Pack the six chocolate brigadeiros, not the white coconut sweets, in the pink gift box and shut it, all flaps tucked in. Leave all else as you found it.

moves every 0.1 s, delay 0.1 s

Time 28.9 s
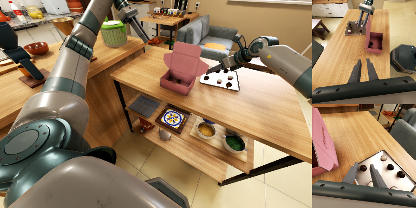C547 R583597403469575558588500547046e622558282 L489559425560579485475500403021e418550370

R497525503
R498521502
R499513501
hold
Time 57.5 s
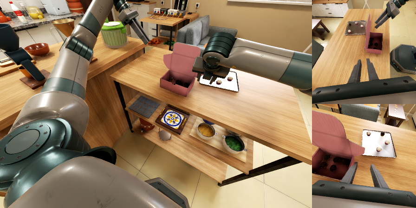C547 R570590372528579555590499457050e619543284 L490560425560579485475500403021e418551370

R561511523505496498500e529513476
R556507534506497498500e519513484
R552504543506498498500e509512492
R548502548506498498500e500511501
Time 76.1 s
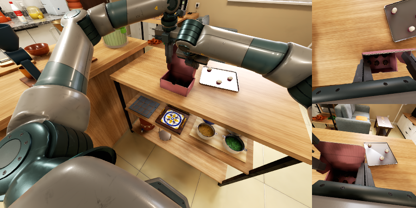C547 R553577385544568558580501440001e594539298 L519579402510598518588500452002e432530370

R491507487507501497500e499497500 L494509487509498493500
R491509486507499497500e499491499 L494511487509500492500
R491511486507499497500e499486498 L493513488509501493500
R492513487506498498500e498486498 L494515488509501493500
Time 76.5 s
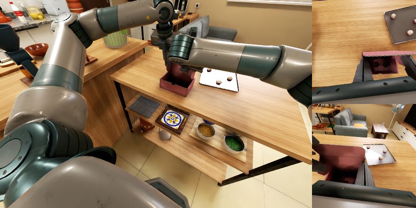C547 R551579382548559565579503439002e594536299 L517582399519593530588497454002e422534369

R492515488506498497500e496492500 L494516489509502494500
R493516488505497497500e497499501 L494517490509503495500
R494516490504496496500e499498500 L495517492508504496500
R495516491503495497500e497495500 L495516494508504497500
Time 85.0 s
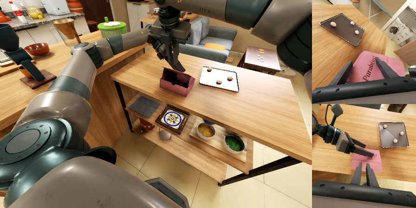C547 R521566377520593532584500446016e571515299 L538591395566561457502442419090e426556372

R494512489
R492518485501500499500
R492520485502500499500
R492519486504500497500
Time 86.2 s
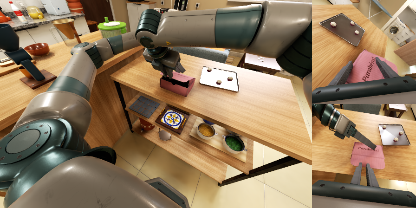C547 R516581370531582548584500446016e572517300 L538591395566562458502442419090e426556372

R501508500508500495500
R502509501508500495500
R503509502508500495500
R504510504508500495500
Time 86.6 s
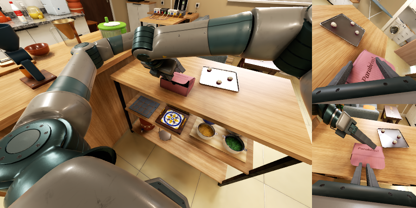C547 R516584370535575555584500446016e570517301 L539591395567562458502442418090e426556372

R505510505508500495500
R506512507508500495500
R506512508508500495500
R509513511507500496500
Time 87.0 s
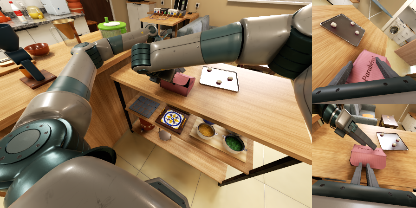C547 R518588372540568562584500446016e568519302 L539591395567562458502442418090e426556372

R511513515
R512511517
R512508517501500499500
R509504511
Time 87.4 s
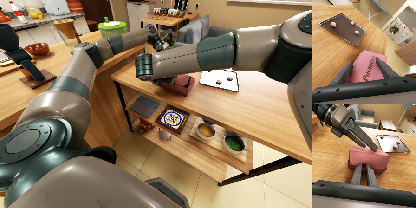C547 R521592378541565564584500446016e568522303 L539591395566562458502442419090e426556372

R505501506
R502500501
hold
hold
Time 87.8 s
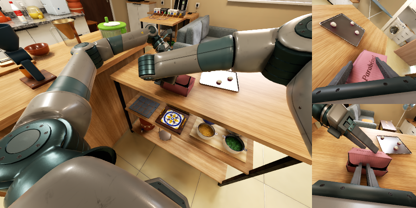C547 R523593379542564564584500446016e568523303 L539591395566562458502442419090e426556372

L500500497501501499500
R500500499 L500502496503503498500
L500503495504504498500
R500501498 L501505494504505498500
R500501498 L501505494504505498500
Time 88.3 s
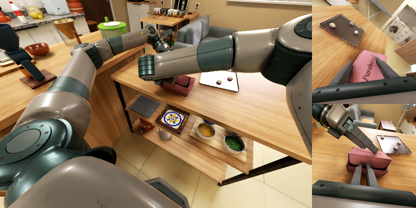C547 R523593379542564564584500446016e568523303 L538591394567561458498445417090e426557372

R499500497 L501506494504505497500
R499498496 L501506495505505497500
R498496494 L500507495505505497500
R496493491 L500507495504504498500
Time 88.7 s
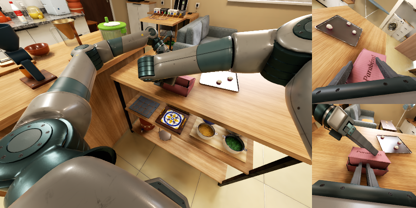C547 R522593378542564564584500446016e568523303 L539593393566561457491450414090e425559372

R496490488 L500508495504504498500
R496488484 L501508496
R499488482 L501508497503502499500
R501488481 L501507497502502499500
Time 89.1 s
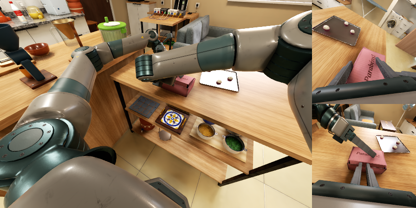C547 R521590375542564565584500446016e569521302 L539596392566561457487453413090e425560371

R503489481 L501507497502502499500
R504490482500501500500 L500507498
R505491484e505491496 L500506498
R504493489 L500504499
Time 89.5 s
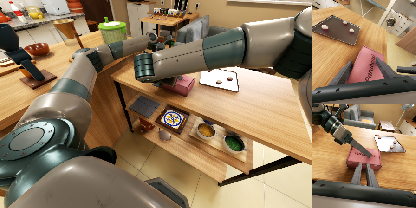C547 R521587369542564565584500446016e571517301 L539599392566561457485455412090e425562371

hold
hold
hold
hold
hold
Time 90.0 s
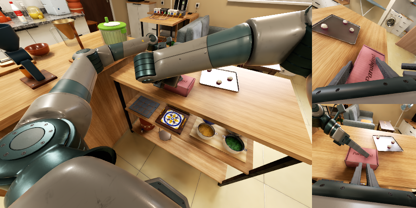C547 R522586367542564564584500445016e571516300 L539600392566561457485454412090e425562371

R503495492500500500540 L498489502
R506491484500500500540 L494478506
R510486475500500500540 L486464511
R512484469500500500511 L479457514
R513483467500500500500 L474454516
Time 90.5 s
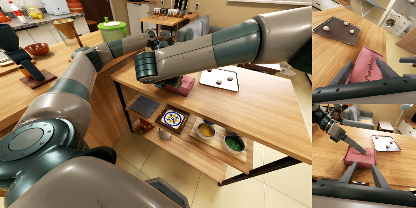C547 R524583361542564564584500446060e575513298 L536592395566561457485455412090e424558371

R513484468 L472455517
R512486474 L476462514
R509490480 L482472510
R505494488 L490483505
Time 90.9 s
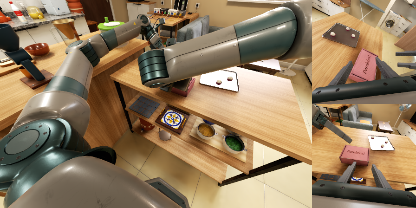C547 R528578352541564565584500446060e580509294 L527578401566561457485455412090e423552371

hold
hold
hold
hold
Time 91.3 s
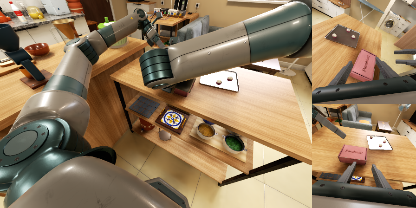C547 R529577350542564564584500446060e581508294 L525575402566561457485455412090e423552371

hold
hold
hold
hold
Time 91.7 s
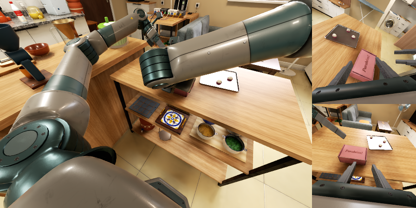C547 R529577350542564564584500445060e580508294 L525575402566561457485455412090e423552371

hold
hold
hold
hold
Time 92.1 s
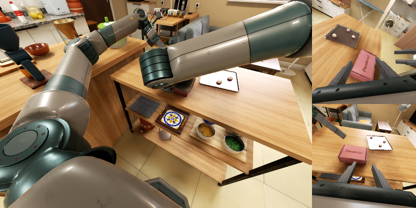C547 R529577350542564564584500445060e580508294 L525575402566561457485455412090e423552371

done
